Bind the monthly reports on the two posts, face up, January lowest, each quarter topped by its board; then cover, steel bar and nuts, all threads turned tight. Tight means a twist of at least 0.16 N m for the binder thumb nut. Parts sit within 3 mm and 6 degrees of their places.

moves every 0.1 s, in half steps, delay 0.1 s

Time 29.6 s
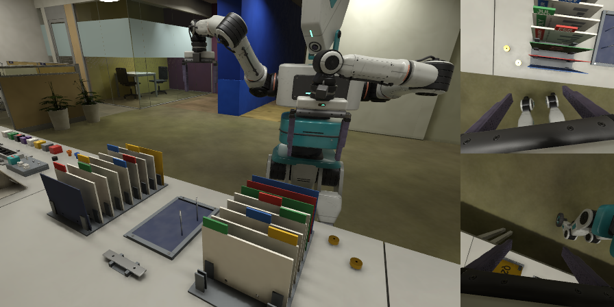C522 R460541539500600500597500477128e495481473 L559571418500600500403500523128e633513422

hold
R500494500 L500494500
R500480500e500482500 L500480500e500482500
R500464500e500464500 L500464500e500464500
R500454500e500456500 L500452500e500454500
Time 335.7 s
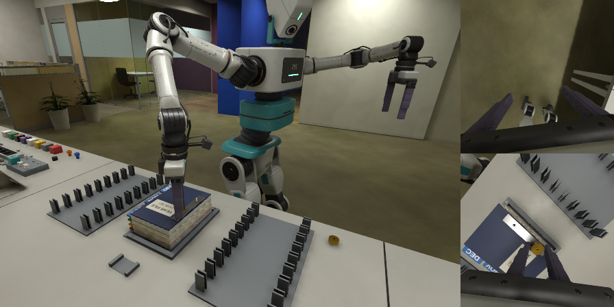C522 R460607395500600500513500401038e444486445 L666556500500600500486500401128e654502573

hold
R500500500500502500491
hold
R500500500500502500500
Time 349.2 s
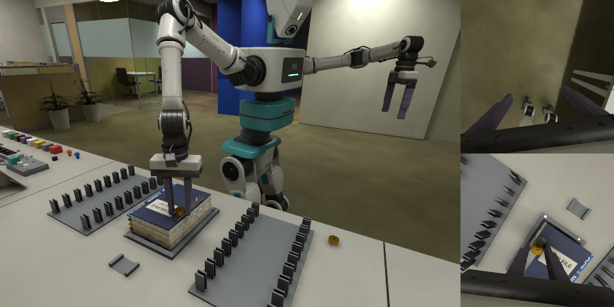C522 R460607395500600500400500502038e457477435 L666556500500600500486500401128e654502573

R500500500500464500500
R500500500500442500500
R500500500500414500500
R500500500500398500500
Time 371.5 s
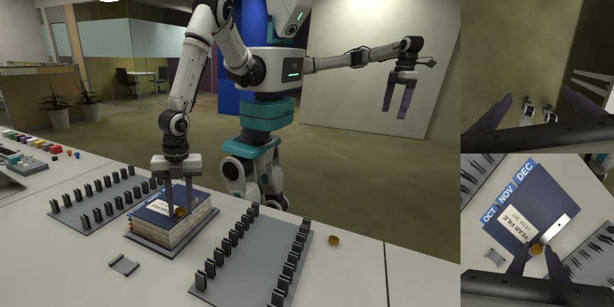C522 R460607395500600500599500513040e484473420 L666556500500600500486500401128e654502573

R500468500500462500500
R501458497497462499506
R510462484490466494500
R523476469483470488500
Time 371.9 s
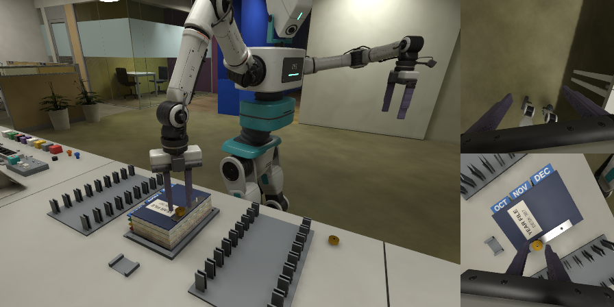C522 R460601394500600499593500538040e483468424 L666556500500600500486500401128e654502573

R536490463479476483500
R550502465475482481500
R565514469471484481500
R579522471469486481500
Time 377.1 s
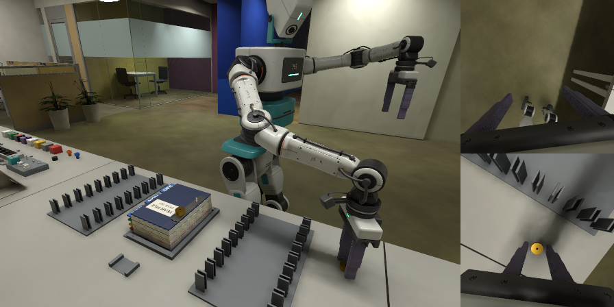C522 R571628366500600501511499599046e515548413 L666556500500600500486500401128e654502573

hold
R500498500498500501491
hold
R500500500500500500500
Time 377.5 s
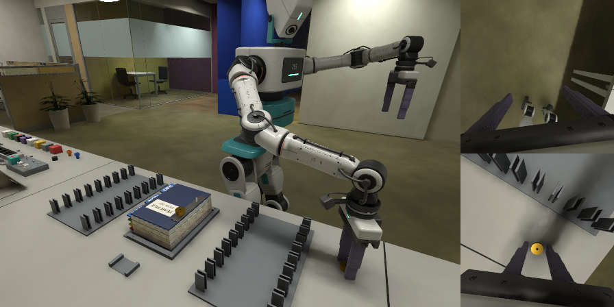C522 R572628366500600500511500599045e515548413 L666556500500600500486500401128e654502573

R500502500500500500491
R500500500
R500500500500500500491
hold
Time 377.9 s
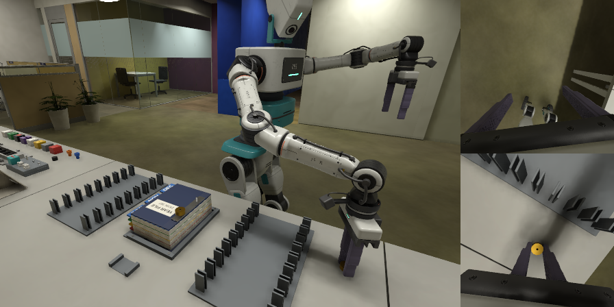C522 R571628366500600500511500599027e515548413 L666556500500600500486500401128e654502573

R500500500
R500494500
R500466500500500500491
R498436501500498500500e478472486
R485428505500488500500
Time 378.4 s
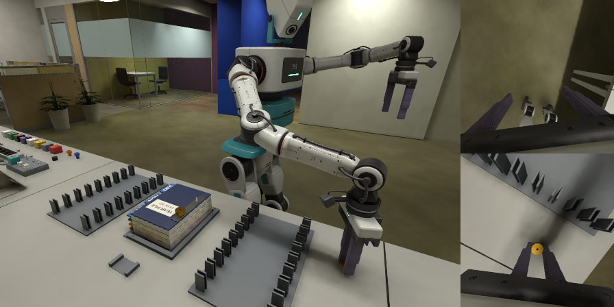C522 R571625366500600500511500599027e514547413 L666556500500600500486500401128e654502573

R468436511502476499500
R450448517502468499500
R436456519500464500500
R426462522501462502500
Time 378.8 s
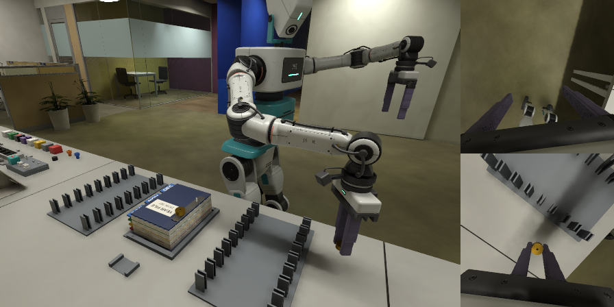C522 R565611368500600499495501600027e502541410 L666556500500600500486500401128e654502573

R419464525503462501500
R414468530503462501500
R408472530503462501500
R406474531503462501500
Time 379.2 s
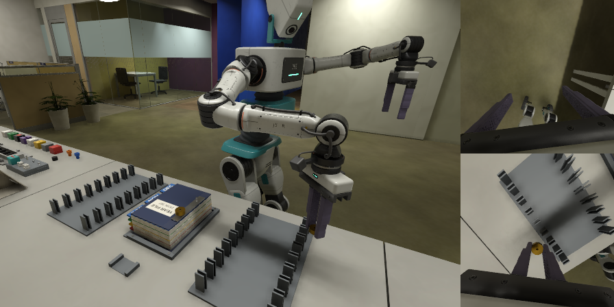C522 R548603373500600499467501594027e482533411 L666556500500600500486500401128e654502573

R405476534503462501500
R404478537504462503500
R404480539504462503500
R404484541503464501500
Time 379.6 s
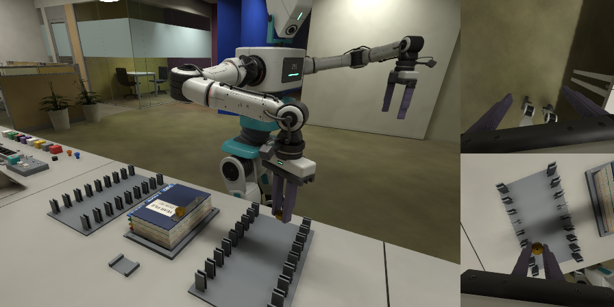C522 R527598381499600500441499581027e464516417 L666556500500600500486500401128e654502573

R405486543503464501500e451408554
R406488545503462501500e459418559
R407490546503462501500e464424564
R406494549503462501500
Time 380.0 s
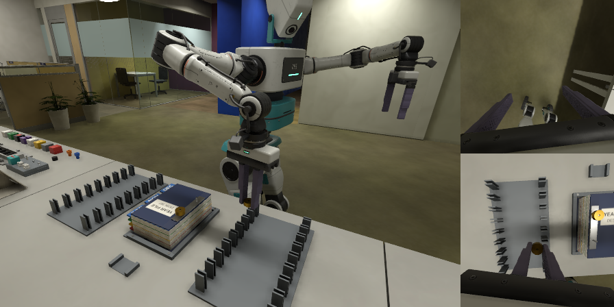C522 R506595390498600501421498561027e452495429 L666556500500600500486500401128e654502573

R409496550500462500500
R413502550500462500500
R421506549500462500500
R428512545500462500500
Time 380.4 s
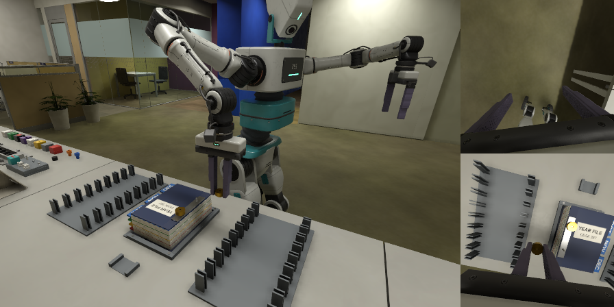C522 R486594401498600501407498536027e446482444 L666556500500600500486500401128e654502573

R437518543499462498500
R447528538499466498500
R462532531499470498500
R479520517500482500500
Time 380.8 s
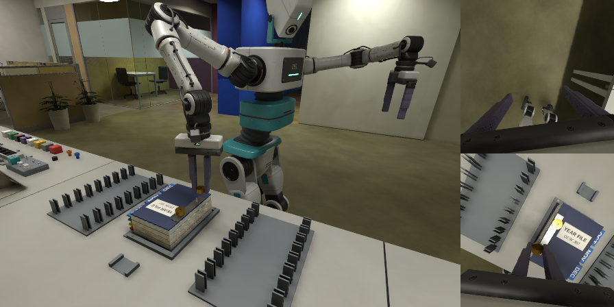C522 R472599410500600500400500510027e443478455 L666556500500600500486500401128e654502573

R492506506
hold
hold
hold
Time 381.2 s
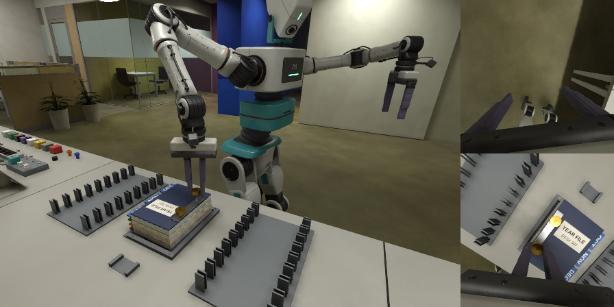C522 R469601413500600500400500502027e442478456 L666556500500600500486500401128e654502573

hold
R499506498
R498512496
R499512498
R498510501
R498508501
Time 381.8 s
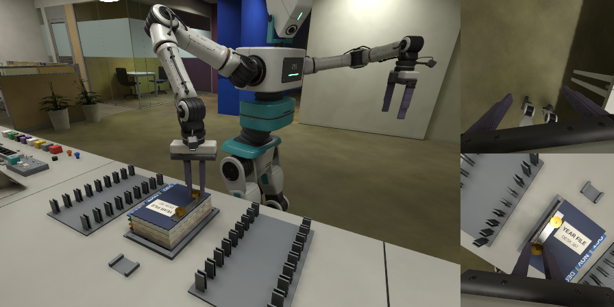C522 R469603412500600500400500502027e442480454 L666556500500600500486500401128e654502573

R500508500
R502508499
hold
hold
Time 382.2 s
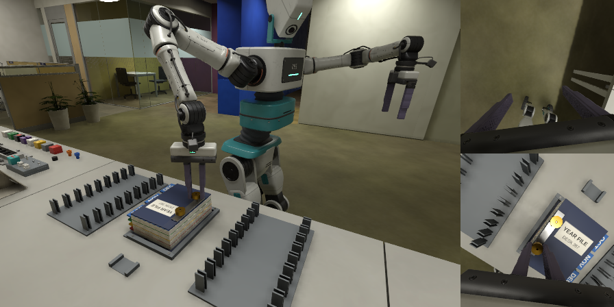C522 R469605412500600500400500502027e442480453 L666556500500600500486500401128e654502573

hold
R500502500
R500506500
R500508500
R498508501500508500500
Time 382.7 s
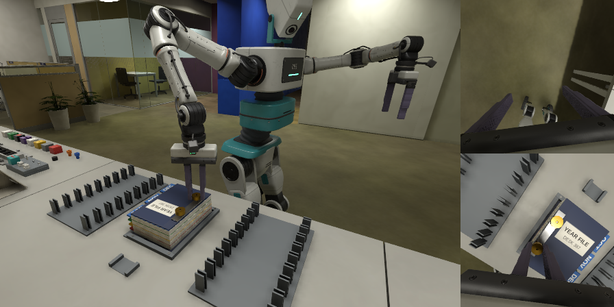C522 R469606412500600500400500502027e442481452 L666556500500600500486500401128e654502573

R500504500500544500500
R500504500500586500500
R500504500500606500500
R500504500502610499500
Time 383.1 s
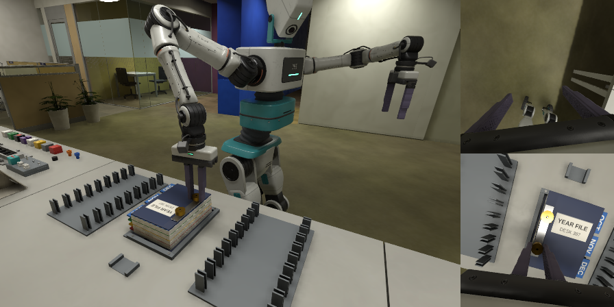C522 R469606412500600500410500543027e443480451 L666556500500600500486500401128e654502573

R500504500501610497500e506500493
R500504500500610500500
R500504500500610500500
R500504500500610500500
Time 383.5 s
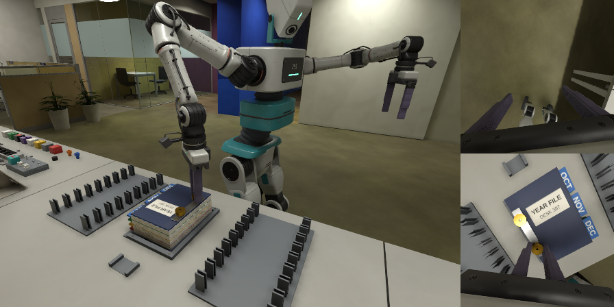C522 R469606412500600500470500595027e445479449 L666556500500600500486500401128e654502573

R500504500500610500500
R500504500500610500500
R500504500500610500500
R500504500499610498500
